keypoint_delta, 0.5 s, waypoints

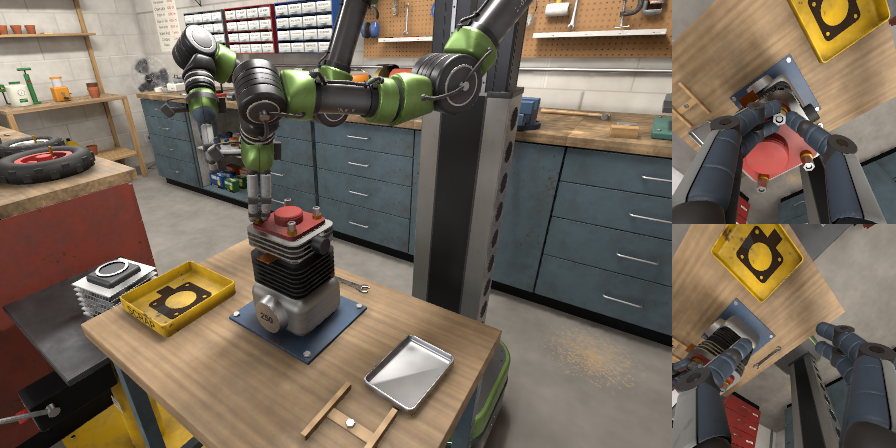R -281 239 834, 0 100 0, -28 0 96, 70, tips 0 -45 145, 12 43 147, -12 43 146. L -160 297 681, -11 99 -2, -24 0 97, 4, tips 0 10 145, 12 -12 148, -12 -12 147. Base. Camera 549, -2 44 90, 100 4 0

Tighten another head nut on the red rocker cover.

R500500500501500496498500504t500500500i500500500m500500500 L499500500495500514506500483t500510500i500493499m500493500 B500500500
